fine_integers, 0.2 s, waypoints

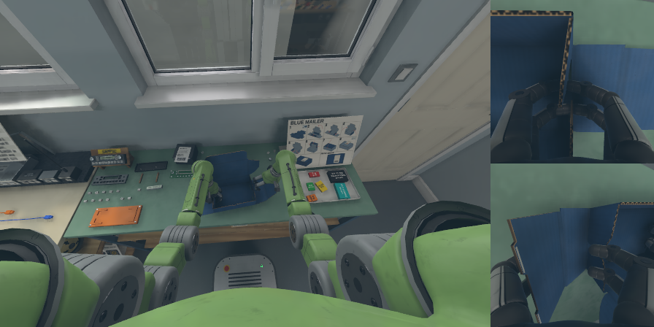R 488 -125 50, -4 34 -94, -13 93 34, 46, tips 18 -32 131, 18 30 131, -18 31 130, -18 -32 131. L 451 149 6, -16 -3 -99, -12 99 -1, 0, tips 18 -3 136, 18 -16 138, -18 -7 129, -18 7 129. Base. Camera 100 -7 862, 56 -3 -83, -6 -100 0
48789,-12484,4997,2167,-30667,-5378,4594,1810,-3152,13085,1842,3042,13091,-1842,3064,13049,-1842,-3162,13091,45071,14864,569,1816,-29692,304,0,1797,-325,13596,1842,-1593,13809,-1842,-674,12947,-1842,675,12915,0,0,0

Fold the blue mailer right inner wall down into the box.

48551,-10117,7065,2173,-30615,-5407,4463,1910,-2954,13085,1842,3009,13103,-1842,3050,13082,-1842,-2998,13025,44443,15045,-843,1805,-29578,113,0,1788,-1694,12580,1842,-211,13733,-1842,346,12427,-1842,-355,12393,1,6,1
